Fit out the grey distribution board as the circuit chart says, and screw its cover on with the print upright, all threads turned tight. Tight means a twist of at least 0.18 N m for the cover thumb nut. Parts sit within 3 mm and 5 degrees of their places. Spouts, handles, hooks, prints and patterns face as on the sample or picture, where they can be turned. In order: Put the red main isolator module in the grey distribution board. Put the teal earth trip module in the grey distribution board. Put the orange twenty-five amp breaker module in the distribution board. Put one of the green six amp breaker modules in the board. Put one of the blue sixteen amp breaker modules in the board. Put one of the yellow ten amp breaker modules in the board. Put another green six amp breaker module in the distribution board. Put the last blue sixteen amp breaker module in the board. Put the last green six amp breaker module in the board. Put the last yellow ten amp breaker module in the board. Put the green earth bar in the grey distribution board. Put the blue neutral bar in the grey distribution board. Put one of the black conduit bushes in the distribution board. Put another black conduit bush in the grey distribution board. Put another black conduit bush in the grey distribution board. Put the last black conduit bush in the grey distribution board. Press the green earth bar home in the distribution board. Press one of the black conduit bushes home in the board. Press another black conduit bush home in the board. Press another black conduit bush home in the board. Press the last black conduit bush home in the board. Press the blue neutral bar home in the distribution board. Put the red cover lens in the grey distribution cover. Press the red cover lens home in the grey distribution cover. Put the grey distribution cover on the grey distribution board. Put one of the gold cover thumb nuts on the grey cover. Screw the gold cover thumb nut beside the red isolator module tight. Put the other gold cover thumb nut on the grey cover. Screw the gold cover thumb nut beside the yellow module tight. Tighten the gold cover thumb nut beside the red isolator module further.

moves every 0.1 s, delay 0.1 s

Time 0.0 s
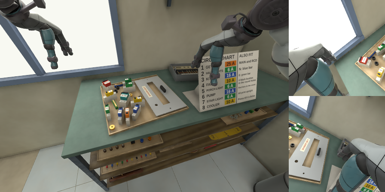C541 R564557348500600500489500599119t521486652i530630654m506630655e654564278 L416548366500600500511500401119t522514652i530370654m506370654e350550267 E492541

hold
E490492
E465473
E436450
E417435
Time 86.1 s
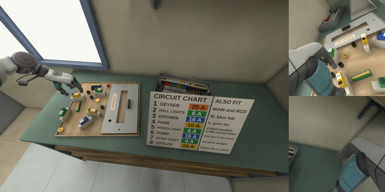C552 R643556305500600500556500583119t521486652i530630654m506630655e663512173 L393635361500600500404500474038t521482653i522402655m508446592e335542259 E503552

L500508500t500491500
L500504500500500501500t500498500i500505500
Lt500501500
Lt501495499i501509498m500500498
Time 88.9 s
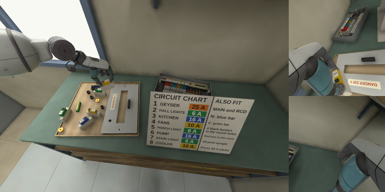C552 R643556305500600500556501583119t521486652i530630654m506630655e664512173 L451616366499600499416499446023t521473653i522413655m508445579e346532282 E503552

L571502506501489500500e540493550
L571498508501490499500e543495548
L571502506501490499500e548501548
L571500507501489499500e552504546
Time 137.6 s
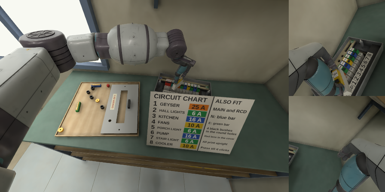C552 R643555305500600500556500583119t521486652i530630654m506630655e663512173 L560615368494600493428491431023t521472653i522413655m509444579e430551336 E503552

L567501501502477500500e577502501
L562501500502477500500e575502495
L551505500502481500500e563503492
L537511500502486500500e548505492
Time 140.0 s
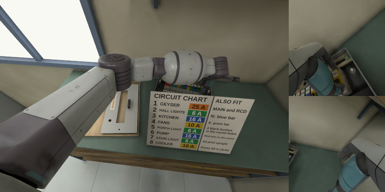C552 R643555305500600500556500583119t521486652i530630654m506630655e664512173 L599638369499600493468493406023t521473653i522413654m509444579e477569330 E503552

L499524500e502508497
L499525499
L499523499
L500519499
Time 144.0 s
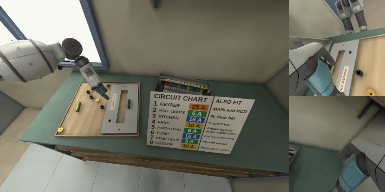C552 R643555305499600500556500583119t521486652i530630654m506630655e663512172 L437626354514598511437500578065t521500653i521384655m509446592e351555287 E503552

L431520487499525500500e491501485
L433528488499525500500e493502487
L440531488499522500500e495504491
L450527490499519500500e496503492
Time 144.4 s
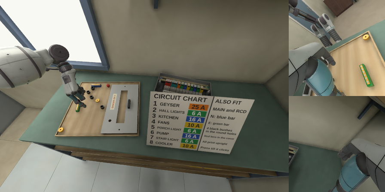C552 R643555305499600500556500583119t521486652i530630654m506630655e663512173 L408635349521598505470501595065t521500653i521384655m509446592e346555279 E503552

L466519493499513501500
L481510496500507501500
L492505498500503501500
hold
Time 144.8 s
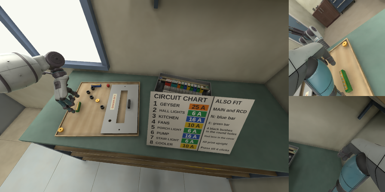C552 R643555305500600500556500583119t521486652i530630654m506630655e663512172 L396642346522597501486502599065t521500653i521384655m509446592e344556277 E503552

hold
hold
hold
L501506499t500499500i500502500
L502512499t500496500i500505500
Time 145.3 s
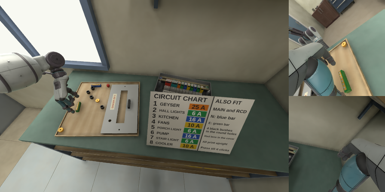C552 R643555305500600500556500583119t521486652i530630654m506630655e663512172 L395642346521598501486502599065t521500653i521384655m509446592e344556277 E503552

L502516499t500492500i500508500
L502516500t500490500i500510500
L501513500t500489500i500510500
L501507500500501501500t500490500i500510500
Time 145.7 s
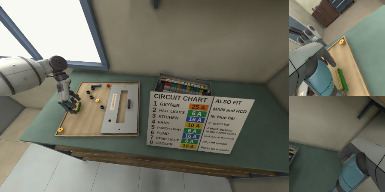C552 R643555305499600500556500583119t521486652i530630654m506630655e663512172 L396648346521598501486502599053t521493653i521393655m509446592e345559278 E503552

L500503500t500492500i500505500
L500501499500500500500t500502500i500501500
Lt500496500i501506500m500500499
Lt501489499i502513499m500500496
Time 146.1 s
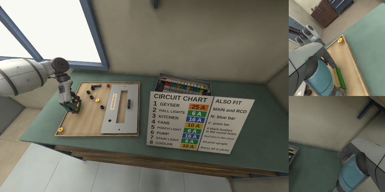C552 R643555305499600500556500583119t521486652i530630654m506630655e663512173 L396650346521598501487502599044t521487654i521399655m509446592e346560278 E503552

Lt501483499i502516499
Lm500500496
L500500500t501482498i502517498m500500496
L500494500m500500496
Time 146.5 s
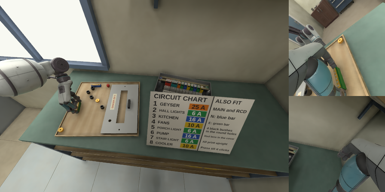C552 R643555305499600500556500583119t521486652i530630654m506630655e663512173 L396650346521598501487502599042t521486653i521401655m509446588e346560278 E503552

L501486501m500500496
L506473502500499500500m500500496
L514461503500498500500e498486501
L529456506500496500500m500499497e501486506
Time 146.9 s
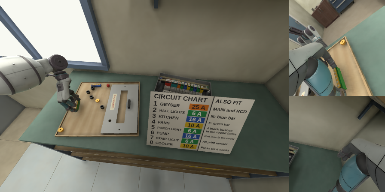C552 R643555305500600500556500583119t521486652i530630654m506630655e664512172 L397644346521598501486502599042t521486653i522401655m509446583e345558277 E503552

L545460509500493500500e507493514
L558472512499491500500e513498522
L565485513499490499500m500499498e517503526
L569495514500490499500e521507530
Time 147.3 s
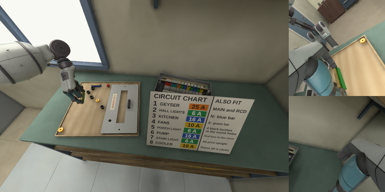C552 R643555305500600500556500583119t521486652i530630654m506630655e663512173 L415628349520598503477501597042t521486653i522401655m509445580e348554283 E503552

L570499515500489499500e524508531
L571500514500489499500e526509531
L570500514500489499500e528510530
L570502514500489499500e530509530
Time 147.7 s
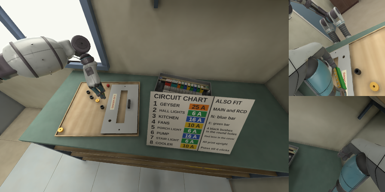C552 R643555305500600500556500583119t521486652i530630654m506630655e663512172 L445626355519598506462502592042t521486653i522401655m509444578e358557296 E503552

L570501515501489499500e532507530
L570501515501489499500e535507530
L570501515501489499500e537507529
L571500515501489498500e539506528
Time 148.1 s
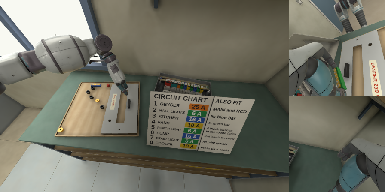C552 R643555305500600500556500583119t521486652i530630654m506630655e663512173 L475626360517598509447502585042t521486653i522401655m509444578e373560310 E503552

L571501514501489498500e541506527
L570500515501489499500e544505526
L570501514501489499500e546504524
L570501515501489499500e548503523
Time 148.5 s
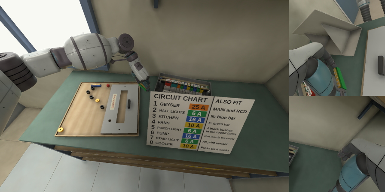C552 R643555305500600500556500583119t521486652i530630654m506630655e663512173 L506626366516598511434502575042t522486653i522401655m509444578e392562322 E503552

L570501515501489499500e551502521
L571501514501489499500e553501519
L571500515502489499500e554500516
L570502514502489499500e557500514
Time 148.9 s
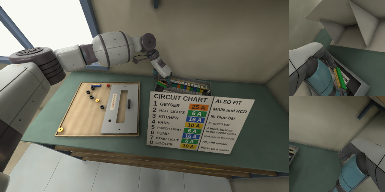C552 R643555305500600500556500583119t521486652i530630654m506630655e663512173 L536626372514598513423502564042t521486653i522401655m509444578e415562331 E503552

L570500515501489499500e559497511
L570500515501489499500e562496509
L571502515502489500500e565497505
L570504515502489500500e567499500
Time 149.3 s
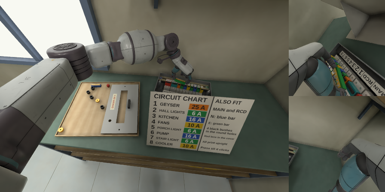C552 R643555305500600500556500583119t521486652i530630654m506630655e664512173 L567626377512598515414503551042t521486653i522401655m509444578e442561335 E503552

L569507515502489499500e568500495
L562517513502490499500e566506491
L552526511502492499500e559512487
L536529508502494499500e544514487
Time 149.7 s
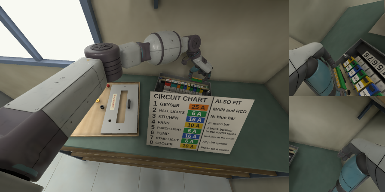C552 R643555305500600500556500583119t521486652i530630654m506630655e663512173 L596629383509598517407502537042t521486653i522401655m509444578e471562333 E503552

L520526506
L507518504
L501512502501499500500
L500504501
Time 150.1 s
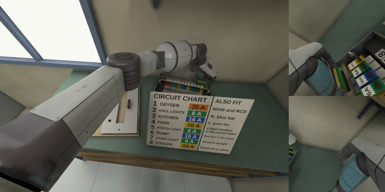C552 R643556305500600500556500583119t521486652i530630654m506630655e663512173 L606640385508598518405502532042t522486653i522401655m509444578e486567328 E503552

hold
L500501500
hold
hold
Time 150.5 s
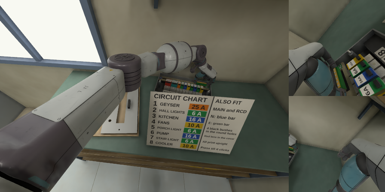C552 R643555305500600500556500583119t521486652i530630654m506630655e663512173 L606641385508598519405502531042t521486653i522401655m509444578e486568327 E503552

hold
L501503500499500502500
L501505500498500504500
L502507499498500503500
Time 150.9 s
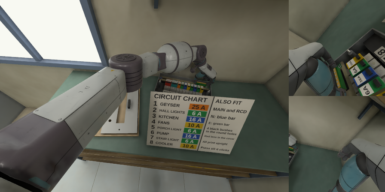C552 R643555305500600500556500583119t521486652i530630654m506630655e664512172 L607642385506598518405501531042t521486653i522401655m509444578e488568327 E503552

L500508500
L500506500
L500505500500500501500
hold
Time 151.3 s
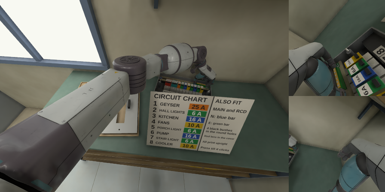C552 R643555305500600500556500583119t521486652i530630654m506630655e664512173 L607644385505599516405500531043t521486653i522402655m509444578e491569325 E503552

hold
hold
L501502500
L501503500t502482499
hold
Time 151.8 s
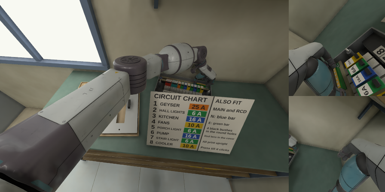C552 R643555305500600500556500583119t521486652i530630654m506630655e664512173 L607644385505599516405499531043t521486653i522402655m509444578e491569325 E503552

hold
Lt501491499i501508499
L501504501t500500499i500499500
Lt500501500
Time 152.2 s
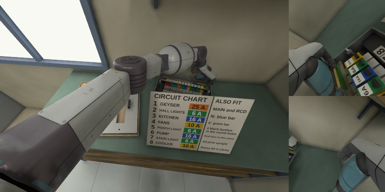C552 R643555305500600500556500583119t521486652i530630654m506630655e664512173 L607644385505599516405499531043t522487653i522402655m509444578e491569325 E503552

Li500499500
Lt500500501i500498500
Lt500501500
Lt500504500i500493500m500500501
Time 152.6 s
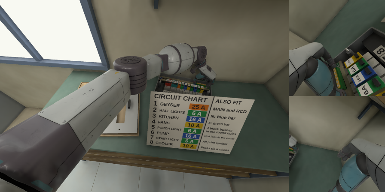C552 R643555305500600500556500583119t521486652i530630654m506630655e664512173 L607644385505599516405500531046t521489653i522401655m509444578e491569325 E503552

Li500491500m500501506
Lt500502500i500490499m500501507
Lt500499500i499490499m500500507
L502503500t500498500i499490499m499500507
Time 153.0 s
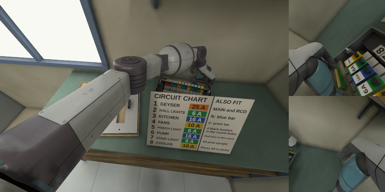C552 R643555305500600500556500583119t521486652i530630654m506630655e664512173 L607644385505599516405500531049t521492653i522399655m509445584e491569325 E503552

Li499490499m499500507
Li499489499m500501505
hold
L503500500i499489500m500500501
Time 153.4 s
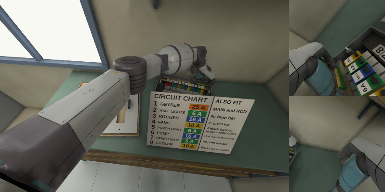C552 R643555305500600500556500583119t521486652i530630654m506630655e664512173 L607644385505599516405500531049t521490653i522397654m508446592e491569325 E503552

L503495499
L503489499
L502484499i499493499
L499482499i499495499
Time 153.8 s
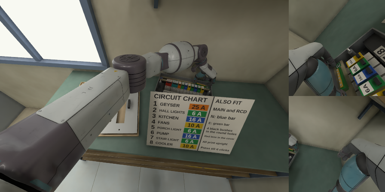C552 R643555305499600500556500583119t521486652i530630654m506630655e663512172 L607641385504599516405499531052t521490653i521391655m508446593e491568325 E503552

L495483499500499500500i499497499e488487507
L484481500i500503500e473485512
L468475502501498499500i501507500
L452475503502498499500
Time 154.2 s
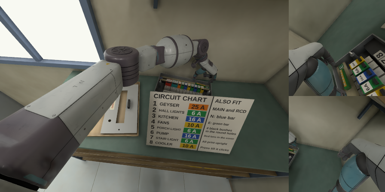C552 R643555305499600500556500583119t521486652i530630654m506630655e663512172 L602633385504598517405498530052t521490653i520389654m508446593e484562329 E503552

L438482503502497499500e426487514
L431493501501497499500e423491509
L429498502501497499500i500501501e424495503
L429501502501497499500e426497497
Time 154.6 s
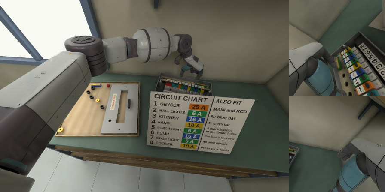C552 R643555305499600500556500583119t521486652i530630654m506630655e664512172 L576626386505598521403499526050t521490653i521393654m508446593e454556336 E503552

L429501502501496499500i500501500e429497492
L428501502502496499500e431498488
L428501502502497499500e434498485
L429501502501497499500e437498481
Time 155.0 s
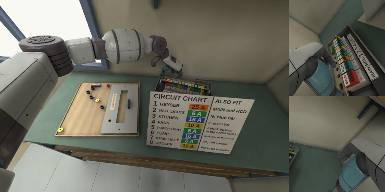C552 R643555305499600500556500583119t521486652i530630654m506630655e663512172 L545627388505597525402500520049t521490653i521395654m508446593e423555334 E503552

L429501502501497500500e441499478
L430500503502497500500e444499475
L430501502502496500500e447501473
L430501502502496500500e448498470
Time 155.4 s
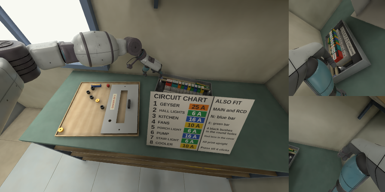C552 R643555305499600500556500583119t521486652i530630654m506630655e663512172 L515627390505596529401501515049t521490653i521395654m508446593e396554325 E503552

L430502502502497500500e452499469
L430500503502497500500e455499467
L430501502502496500500e458500465
L431501502502496500500e461500464
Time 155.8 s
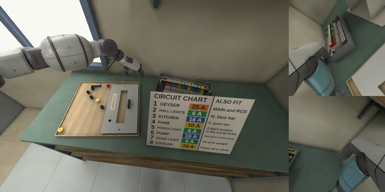C552 R643555305499600500556500583119t521486652i530630654m506630655e663512172 L484627392504594533401501510049t521490653i521395654m508446593e374554312 E503552

L431501501502497500500e464500464
L430503502502497500500e468500465
L430506503502496500500e471501465
L431513503502496500500e475502467
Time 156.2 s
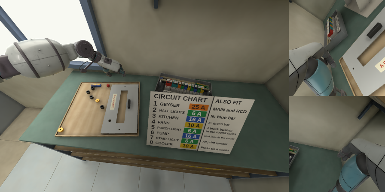C552 R643555305499600500556500583119t521486652i530630654m506630655e663512172 L453628393503593536400501505049t521490653i521395654m508446593e358554296 E503552

L432525502502497500500e480507470
L437528502503497500500e485509476
L447529502502497500500e489509480
L462523501e494507488
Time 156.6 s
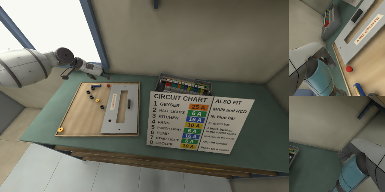C552 R643555305499600500556500583119t521486652i530630654m506630655e663512172 L425638395502592540400502500049t521490653i521395654m508446593e348557283 E503552

L478513501501499501500
L491507500
L497503500
hold
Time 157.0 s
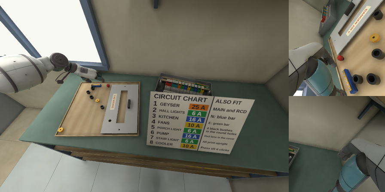C552 R643555305499600500556500583119t521486652i530630654m506630655e663512172 L416643395501591541400502499049t521490653i521395654m508446593e346559279 E503552

hold
hold
L500499500t500503500i500497500
L500497500t500506500i500493500
L500496500t500509500i500490500
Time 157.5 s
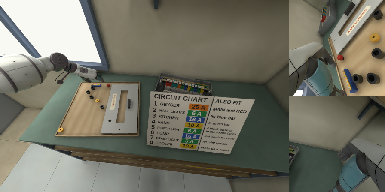C552 R643555305500600500556500583119t521486652i530630654m506630655e663512172 L416643395501591541400501499052t521491653i521393654m508446593e346559279 E503552

L500497499t500508500
L498499497
L496500496t500502500
L495501494500499499500
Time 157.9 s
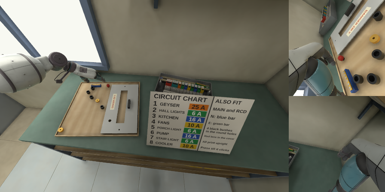C552 R643555305499600500556500583119t521486652i530630654m506630655e663512172 L416642394501591541400501499065t521500653i521384654m508446593e346558279 E503552

L495502494
L496502496500500500500
L498501498
hold
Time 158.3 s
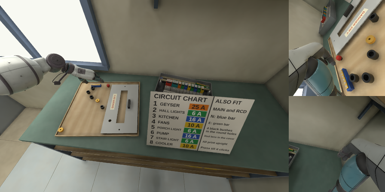C552 R643555305499600500556500583119t521486652i530630654m506630655e663512173 L414642392501591541400502498065t521501653i521384654m508446593e345558277 E503552

hold
hold
L500505500t500497500i500504500
L500511499t500493500i500508500
L500516499t500491500i500510500
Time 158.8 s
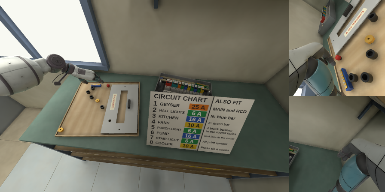C552 R643555305500600500556500583119t521486652i530630654m506630655e663512173 L414644392501591541400502498062t521499653i521387654m508446593e344559276 E503552

L500516500t500490500i500511500
L501512501t500489500i500511500
L500507500t500490500i500505500
L500503500t500502500i500501500
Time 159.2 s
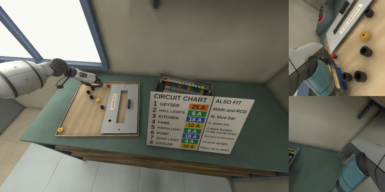C552 R643555305500600500556500583119t521486652i530630654m506630655e663512172 L414650392501591540400502498044t521487653i521400654m508446593e345562277 E503552

Lt501497500i501507500m500500498
Lt501490499i502514499m500501496
Lt501485499i502516499
Lm500500496
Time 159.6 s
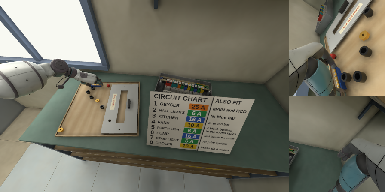C552 R643555305499600500556500583119t521486652i530630654m506630655e663512173 L414650392501591541400502498042t521487653i521401654m508446590e346562277 E503552

Lt501482498i502518498m500500496
L499499500m500500496
L500494500m500500496
L504487501m501500496e499492501
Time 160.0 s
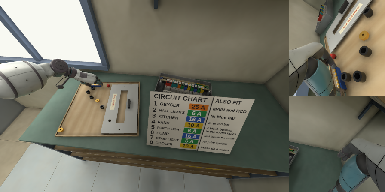C552 R643555305499600500556500583119t521486652i530630654m506630655e663512172 L414650392501591540400502498042t522486653i521402655m508446585e345562277 E503552

L515474502500501500500e500488505
L529465503500502500500m500500497e502487508
L545467504500504500500e508491517
L558475506500505500500m500499498e515495526
